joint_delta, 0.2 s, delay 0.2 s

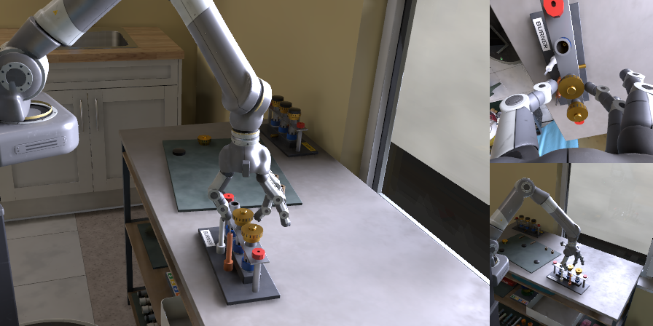R joints 23 42 -37 105 23 51 -59, 397 -429 139, 3 -2 -100, 82 -57 3, 50, tips 0 -38 176, 30 95 176, 0 35 178, -30 94 176. Torso joints 816. Base. Camera -284 -1272 759, 57 71 -42, 80 -60 6

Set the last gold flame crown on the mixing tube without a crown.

R500500500500500500500518t500491500i500526484m500509500r500526484 B500500500
